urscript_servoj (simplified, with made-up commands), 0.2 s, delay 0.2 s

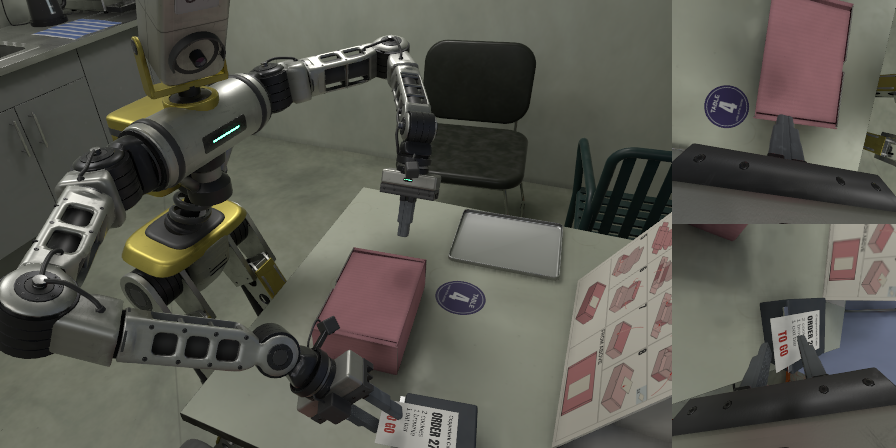R joints 93 58 -118 102 -124 23 -50, 552 -232 838, 62 33 -71, 63 33 71, 37. L joints 97 56 -106 114 -78 57 -30, 413 145 891, 6 -42 -91, -99 -13 0, 0. Torso joints 360. Base. Camera 762 -648 1521, -44 69 -58, 86 51 -6
right: servoj([1.6210, 1.0142, -2.0674, 1.7739, -2.1627, 0.4074, -0.8809])
right: rq_move(168)
left: servoj([1.6992, 0.9822, -1.8423, 1.9894, -1.3561, 1.0024, -0.5285])
left: rq_move(255)
set_torso([0.360])
set_base([0.000, 0.000, 0.0000])

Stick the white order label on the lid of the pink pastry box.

right: servoj([1.6266, 1.0154, -2.0692, 1.7756, -2.1540, 0.4093, -0.8863])
right: rq_move(255)
left: servoj([1.6983, 0.9795, -1.8422, 1.9858, -1.3547, 1.0029, -0.5296])
